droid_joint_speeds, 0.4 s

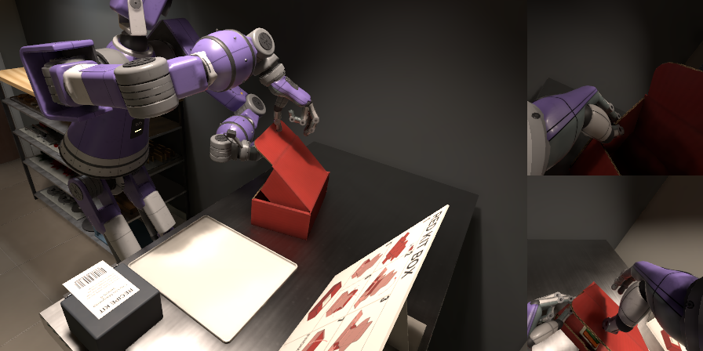R joints 122 16 -84 97 67 -80 63, 523 77 224, 0 0 -100, 94 33 1, 56, tips 14 12 124, 24 83 125, 6 83 125, -10 40 66. L joints 66 38 -84 121 -40 -109 164, 509 144 96, 96 -16 -23, -21 -95 -22, 0, tips 19 -39 124, 24 -53 126, 6 -49 124, -10 -43 55. Torso joints 457. Base. Camera 818 -703 558, -37 78 -50, 89 46 5

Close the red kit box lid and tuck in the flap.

[-0.21, 0.09, -0.15, 0.35, -0.46, 0.09, 0.34, 0.40, 0.001, -0.002, 0.002, 0.000, 0.000, 0.000, 0.000, 0.000, 0.000, 0.000, 0.000, 0.000, 0.00, 0.00, 0.00, 0.00, 0.00, 0.00, 0.00, 1.00, -0.003, 0.000, 0.000, 0.000, 0.000, 0.000, 0.000, 0.000, 0.000, 0.000, 0.000, 0.000, 0.000, 0.000, 0.000, 0.000]
